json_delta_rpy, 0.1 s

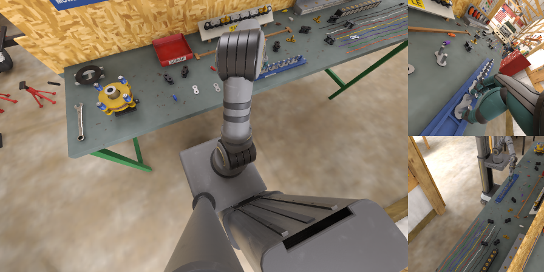R 419 -323 50, 6 1 -100, 3 -100 -1, 35, tips 13 14 105, 21 62 106, 5 62 105. Base. Camera -8 137 579, 34 -14 -93, -37 -93 0

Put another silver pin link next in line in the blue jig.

{"arm": {"position": {"x": 0.0, "y": -0.2, "z": 8.0}, "grip": 0.48, "thumb": {"thumb_x": 0.1, "thumb_y": -2.2, "thumb_z": 0.1}, "index": {"index_x": 0.2, "index_y": 1.3, "index_z": -0.7}, "middle": {"middle_x": 0.0, "middle_y": 1.1, "middle_z": 0.0}}}
